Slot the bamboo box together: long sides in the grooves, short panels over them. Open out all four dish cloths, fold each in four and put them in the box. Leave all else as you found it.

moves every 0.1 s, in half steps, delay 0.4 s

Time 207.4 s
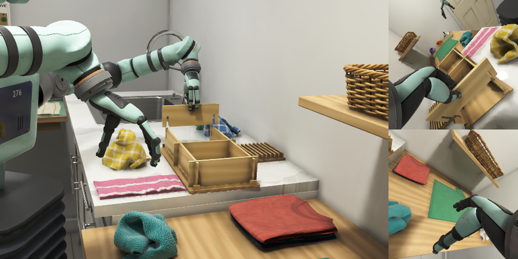C516 R476564421500600500598500479081t513490603i518589604m503590605e411521364 L500578582501600497470503595000t512467604i517454605m502454605e428559611

L499504498
L497506497
L496510499
L496510499
L496514499
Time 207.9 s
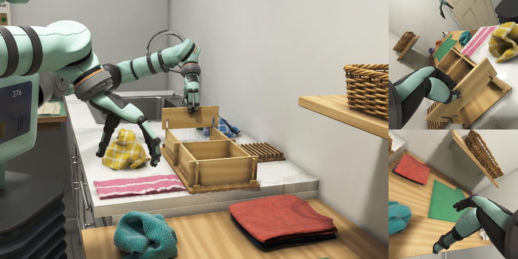C516 R476564421500600500598500479081t513490603i518589604m503590605e411521364 L500581582501600497471503596000t512467604i517454605m502454605e428561611

L498518499
L498520501
L498520501e501520496
L498516501e503516497
L498512501e501512498
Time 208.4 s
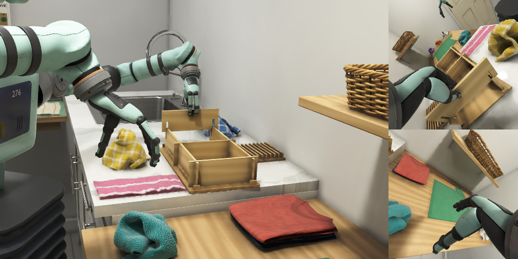C516 R476564421500600500598500479081t513490603i518589604m503590605e411521364 L500583581501600497471503596000t512466604i517454605m502454605e427563611

L498510501
hold
hold
hold
L498504501
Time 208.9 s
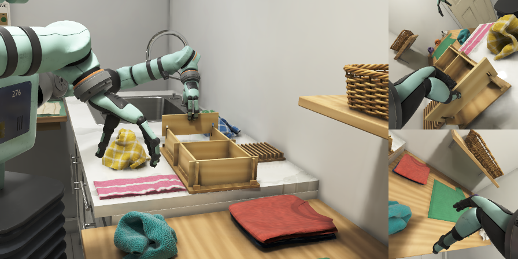C516 R476564421500600500598500479081t513490603i518589604m503590605e411522364 L500586581501600497471503596000t512467604i517454605m502454605e427565611

L498506501
L498508501
L498510501
L498510501
L498510501
L498510501
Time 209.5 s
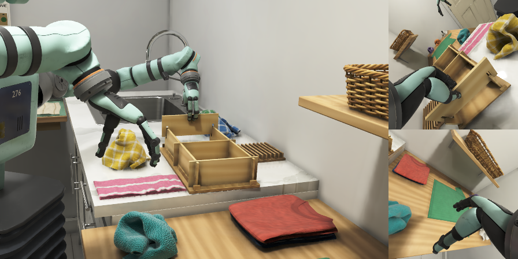C516 R476564421500600500598500479081t513490603i518589604m503590605e411522364 L500587582501600497471503596000t512467604i517454605m502454605e427566611

L499510502
L499510502
L498510499
L498512499
hold
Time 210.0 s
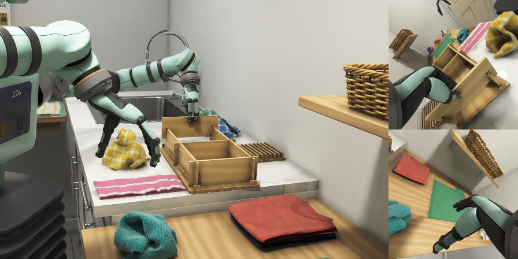C516 R476564421500600500598500479081t513490603i518589604m503590605e411522364 L500588582501600497471503596000t512467604i517454605m502454605e427567611

L498506501
hold
hold
hold
L498508501
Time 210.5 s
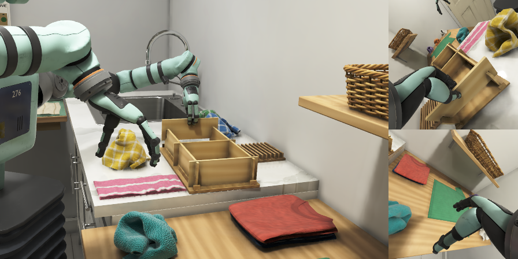C516 R476564421500600500598500479081t513490603i518589604m503590605e411521364 L500590582501600497471503596000t512467604i517454605m502454605e427568611

L498508499
L498510499
L498514501499500502500
L498516499
L498514499
L498512501
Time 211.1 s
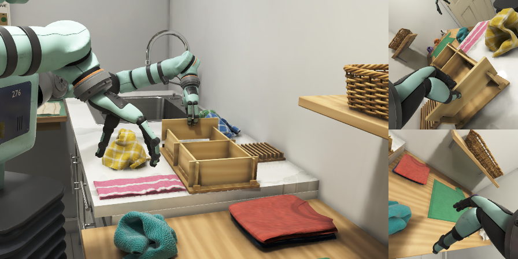C516 R476564421500600500598500479081t513490603i518589604m503590605e411522364 L500590582501600497471503596000t512467604i517455605m502454605e427568611

L498508501
L498510499
L498510499
L498514499
L498516499
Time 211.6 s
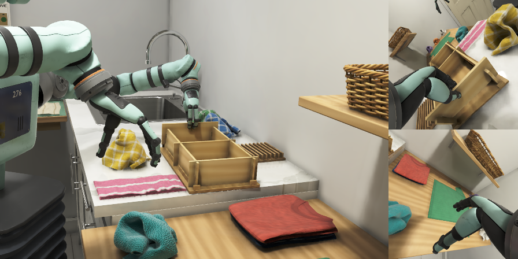C516 R476564421500600500598500479081t513490603i518589604m503590605e411521364 L500593582501600497471503596000t512467604i517454605m502454605e426570610

L498514501
L498514499
L498516499
L499516502
L499514502
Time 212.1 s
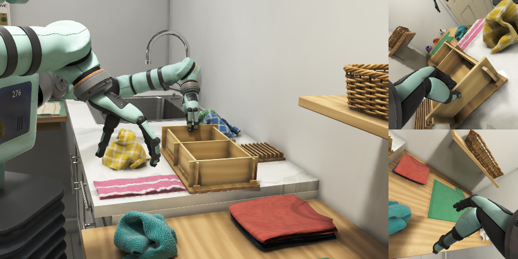C516 R476564421500600500598500479081t513490603i518589604m503590605e411521364 L500596582501600497471503596000t512467604i517454605m502454605e426572610

L500516500
hold
L499516502
hold
hold
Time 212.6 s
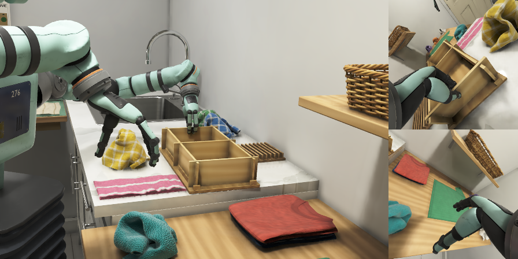C516 R476564420500600500598500479081t513490603i518589604m503590605e411522364 L500597582501600497471503596000t512467604i517455605m502454605e426573610

L499514502
L499512502
L499508502
L499504502
L499502502
L498498501
L498496501
L500494500
L498492499
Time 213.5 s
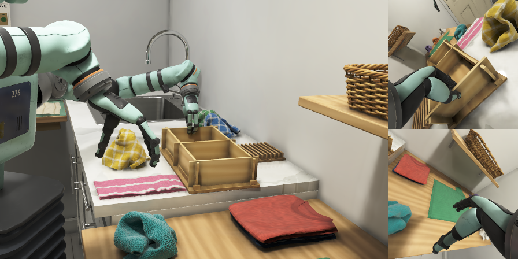C516 R476564421500600500598500479081t513490603i518589604m503590605e411522364 L500597582501600497471503596000t512467604i517455605m502454605e426572610

L496490499
hold
hold
hold
L498496499
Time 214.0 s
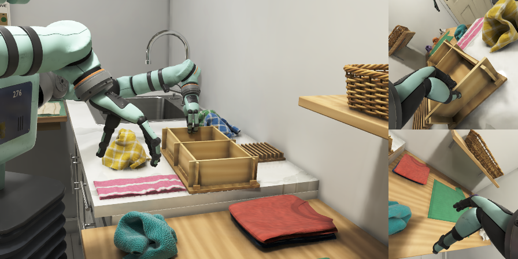C516 R476564421500600500598500479081t513490603i518589604m503590605e411521364 L501597582500600497471503596000t512467604i517455605m502454605e426572610

hold
L498498499
L496502499
L496502499
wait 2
Lt502483492i499511495m501506497
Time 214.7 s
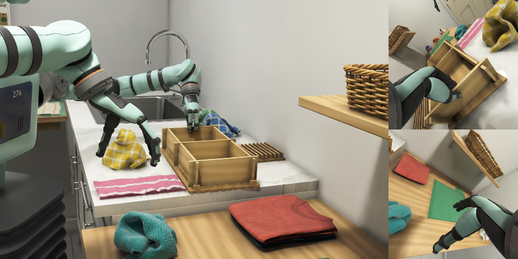C516 R476564421500600500598500479081t513490603i518589604m503590605e411521364 L501597582501600497471503596000t512467604i517455605m502454605e426572610

L496500499t501500500i500501500m500501500
Lt500501500i500499500m500499500
Lt500501500i501498500m500498500
Lt500501500i500498500m500498500
Lt500502500i500498500m500497500
Lt501509500i500491500m500492500
Lt501513500i500486500m501487500
Lt501513500i500487500m501487500
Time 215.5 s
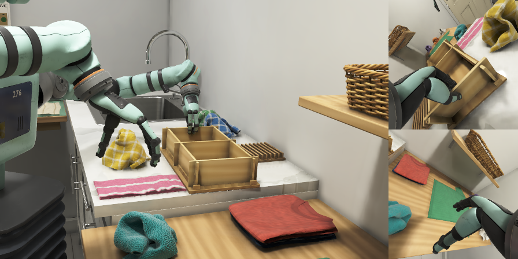C516 R476564421500600500598500479081t513490603i518589604m503590605e411521364 L500597582501600497471503596005t512469605i517452605m502452605e426572610

Lm501492500
hold
hold
hold
hold
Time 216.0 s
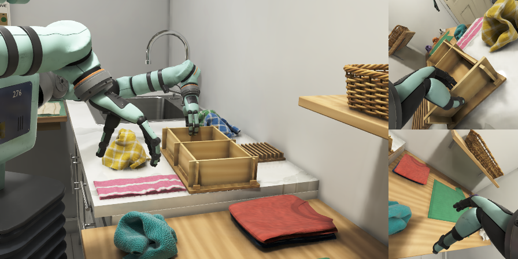C516 R476564421500600500598500479081t513490603i518589604m503590605e411521364 L500598582501600497471503596033t513483605i517437605m503437605e426572610

hold
L499492498
L499484498
L496478499
L496474499
L495470496500498500500
L491464495500492500500
L484456491502486501500
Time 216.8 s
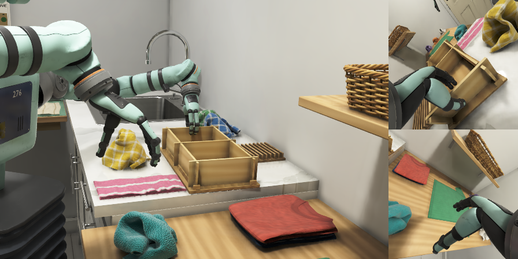C516 R476564421500600500598500479081t513490603i518589604m503590605e411521364 L501596582501600497471503596035t513485605i517436605m503437605e426570610

L479450487502482501500e478480510
L475446484502478501500
L473446484502476501500
L473444484502476501500
L477450485502478501500
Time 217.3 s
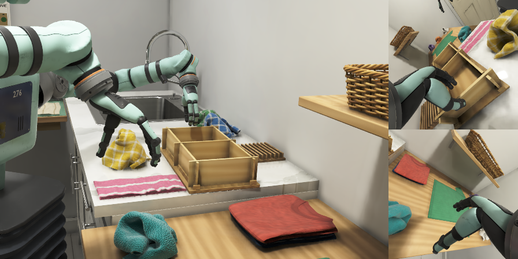C516 R476564421500600500598500479081t513490603i518589604m503590605e411521364 L498586581501600498464502593036t513485605i517436605m503437605e423565613

L483462489500484500500
L488476492500490500500
hold
hold
L498496499
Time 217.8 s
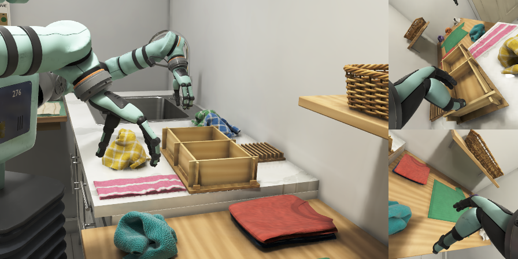C516 R476564421500600500598500479081t513490603i518589604m503590605e411521364 L492573577501600500444500583036t513485605i517436605m503437605e417558615

hold
B500500503
B500500513
B500500526
B500500540
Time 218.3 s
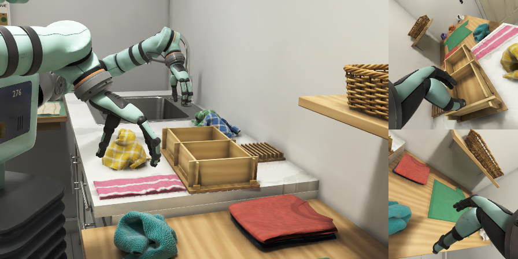C516 R476564421500600500598500479081t513490603i518589604m503590605e411521364 L492571577500600500442500581036t513485605i517436605m503437605e416557615

B500500551
B500500560
B500500567
B500500571
B500500573
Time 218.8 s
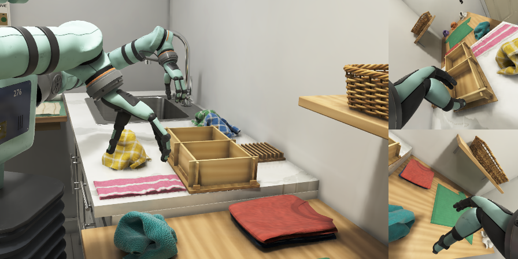C516 R482564431500600500599500488081t513490603i518589604m503590605e425521369 L482571588500600500434500576036t513485605i517436605m503437605e401557620

B500500571
B500500567
B500500560
B500500551
B500500539
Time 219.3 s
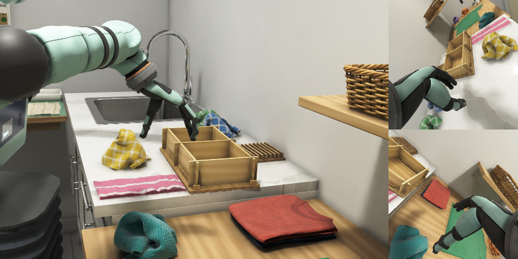C516 R493564462500600500599500515081t513490603i518589604m503590605e455521387 L452571613500600500417500556036t513485605i517436605m503437605e364557622

B500500526
B500500513
B500503503
B500511499
B500522499
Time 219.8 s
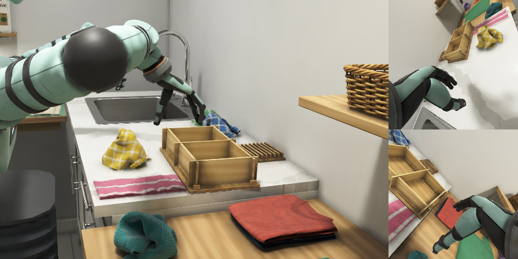C516 R495564486500600500594500534081t513490603i518589604m503590605e471521403 L425571626500600500408500538036t513485605i517436605m503437605e340557619

B500531500
B500540500
L493502508 B501548500
B501555500
B500560500
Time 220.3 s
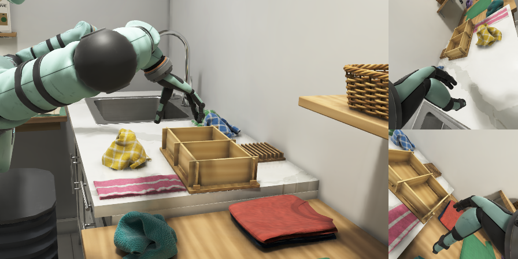C516 R494564492499600501594500535081t513490603i518589604m503590605e468521412 L422570631500600501407500537036t513485605i517436605m503437605e336557627

B500564500
B501566500
B501566500
B500565501
B500563501
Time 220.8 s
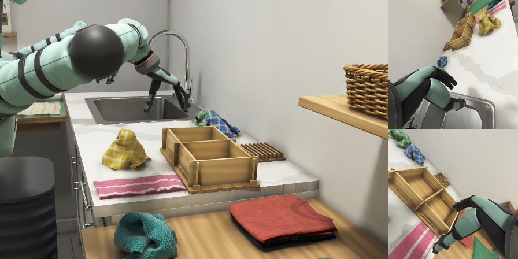C516 R483564521500600500594500535081t513490603i518589604m503590605e457521441 L411571661500600501407500537036t513485605i517436605m503437605e326557656

B501559500
B501554500
B500547500
B500538500
B500530500
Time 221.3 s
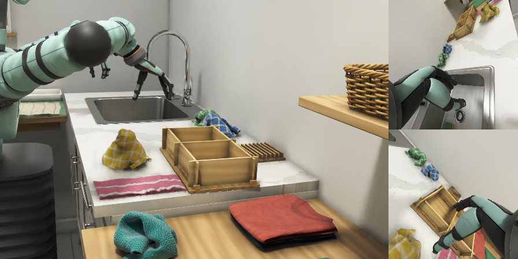C516 R470564556500600500594500535081t513490603i518589604m503590605e445521475 L398571695500600500407500537036t513485605i517436605m503437605e314557689

B500520500
B500510500
hold
hold
hold
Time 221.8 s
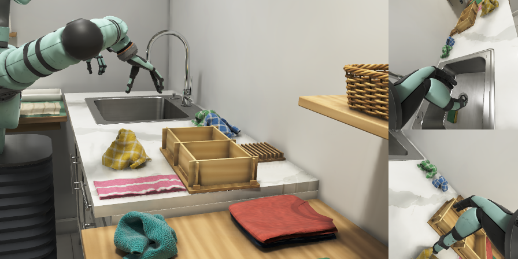C516 R463564577500600500594500535081t513490603i518589604m503590605e438522493 L391572716500600500407500537036t513485605i517436605m503437605e307557708

hold
hold
hold
hold
hold
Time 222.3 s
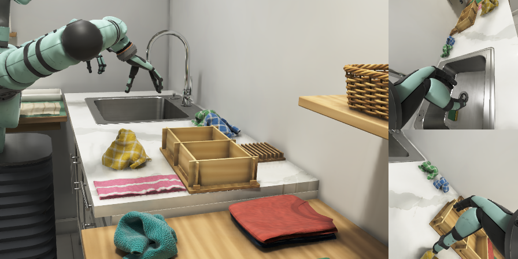C516 R463564577500600500594500535081t513490603i518589604m503590605e438521494 L391571716500600501407500537036t513485605i517436605m503437605e306557708

hold
hold
R494500500503500503500
R486504504507500511500
R481506507509502517500
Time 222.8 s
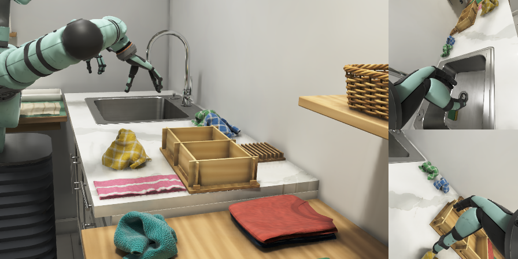C516 R462564578500600500594500535081t513490603i518589604m503590605e438521494 L390571717500600500407500537036t513485605i517436605m503437605e306557708

R474508509514504523500
R464508515520504531500e500512492
R457506519524506538500e501516490
R452500521529508544500e501520490
R449494525533510551500e500524485
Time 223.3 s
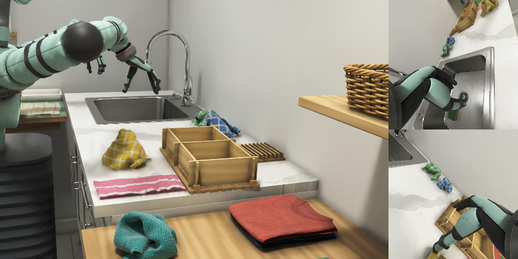C516 R459566580490599506594507534081t513490603i518589604m503590605e439524493 L390571717500600500407500537036t513485605i517436605m503437605e306557708

R445482525534514560500e501528484
R444470527538518568500e500532485
R450454529541522575500e496528478
R459438527543528581500e496532480
R472420523543532588500e494534477
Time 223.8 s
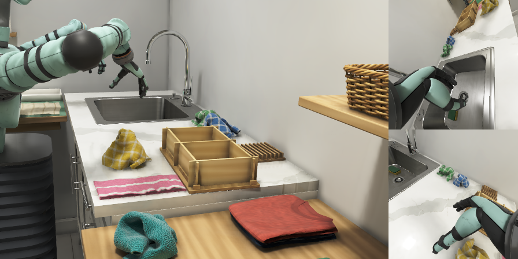C516 R445566587453582533587536533081t513490603i518589604m503590605e439529490 L390571717500600500407500537036t513485605i517436605m503437605e306557708

R491408518543534594500e494534479
R514400508543538602500e490536476
R541398495541542608500e486534471
R565402484540542612500e484532470
R588414470538542618500e485536475
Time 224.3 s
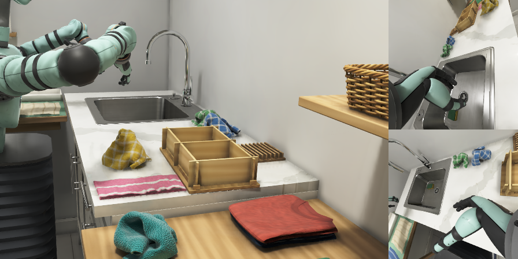C516 R434547597430513570552577538081t513490603i518589604m503590605e437537484 L390571717500600500407500537036t513485605i517436605m503437605e306557708

R609432455537542623500e481534472
R621456442535540629500e479532471
R627482429537536636500e478528475
R627506416539534643500e475526472
R617532407542530646500
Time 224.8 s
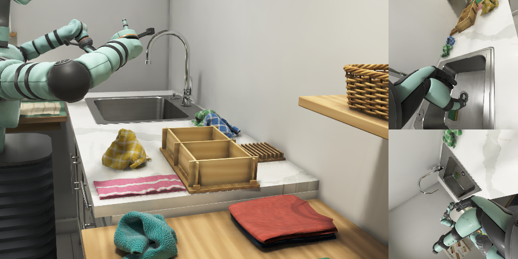C516 R453519593494436577484576562081t513490603i518589604m503590605e432545477 L390571717500600500407500537036t513485605i517436605m503437605e306557708

R604552403547530643500
R583564403547530639500e472514475
R556574408548528635500e473514478
R529576417548528627500e475512480
R507574427548526620500e476506482
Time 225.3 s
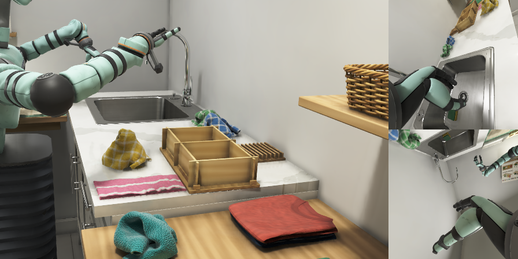C516 R489522570587475542456494589081t513490603i518589604m503590605e425550469 L390571717500600500407500537036t513485605i517436605m503437605e307558709

R489564438546524612500e476504482
R475552451542522604500e479500486
R464540460536520596500e479496486
R457528469533518587500e481488488
R455518476529514577500e483492489
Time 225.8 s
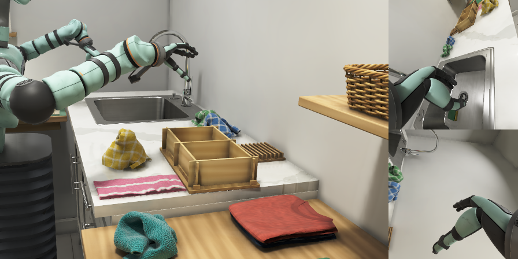C516 R498545548568566532528437572081t513490603i518589604m503590605e417552463 L390571717500600500407500537036t513485605i517436605m503437605e306557708

R453508482526512568500e484492489
R456504485522510561500e488494490
R462498489516508551500e492494493
R467496490513504541500
R473494492511502533500
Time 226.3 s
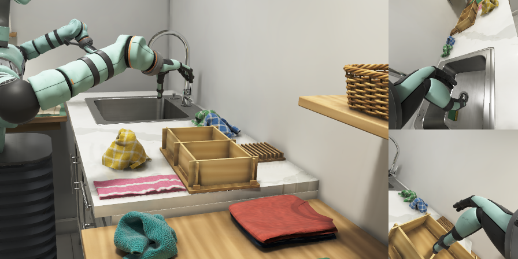C516 R486556540507585553583465544081t513490603i518589604m503590605e411551459 L390571717500600500407500537036t513485605i517436605m503437605e306557708

R481494494508502523500
R487496496504502514500
hold
R496496499
hold
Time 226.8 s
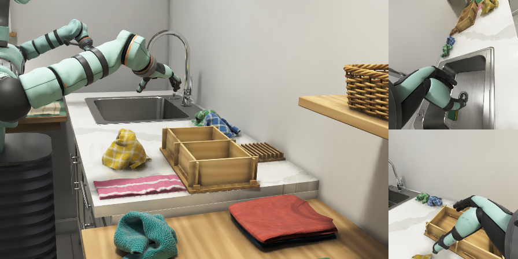C516 R476555538478573565593496535081t513490603i518589604m503590605e409549458 L390571717500600500407500537036t513485605i517436605m503437605e306557708

R498498499500500500500
hold
L504498487
L512500468500502500500
L522500446500506500500
L533500424500506500500
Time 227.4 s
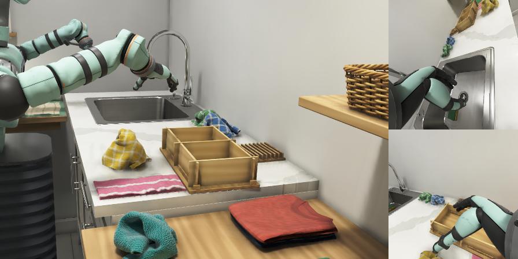C516 R475555538475571566594500535081t513490603i518589604m503590605e408549458 L390571717500600500407500537036t513485605i517436605m503437605e306557708

L538502413500506500500
L537502409498508499500
L537502409499508498500e533468508
L539502411499508498500e538460507
L539502411498508499500e546456507
